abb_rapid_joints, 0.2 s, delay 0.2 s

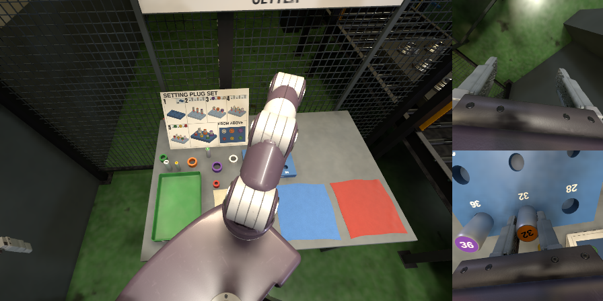R joints 64 60 20 81 0 17 -25, 247 -566 65, 0 -1 -100, 63 77 -1, 32. L joints 26 37 8 96 0 38 -26, 446 376 263, 0 0 -100, 0 100 0, 94. Torso joints 894. Base. Head -43 57. Camera -6 -50 906, 39 -37 -84, -68 -73 0
T_ROB_R: MoveAbsJ [63.8,60.5,20.3,81.4,0.0,17.1,-24.6], vmax, fine, tool0;
T_ROB_R: g_MoveTo 31.7;
T_ROB_L: MoveAbsJ [26.2,37.5,8.4,96.1,0.1,38.0,-26.2], vmax, fine, tool0;
T_ROB_L: g_MoveTo 94.0;
Set_torso [893.9];
Set_base [0.0,0.0,0.0];
Set_head [-43.0,57.2];

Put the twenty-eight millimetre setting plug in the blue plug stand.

T_ROB_R: MoveAbsJ [63.7,60.7,20.1,81.1,-0.2,17.3,-24.3], vmax, fine, tool0;
T_ROB_R: g_MoveTo 45.7;
Set_head [-42.9,57.2];
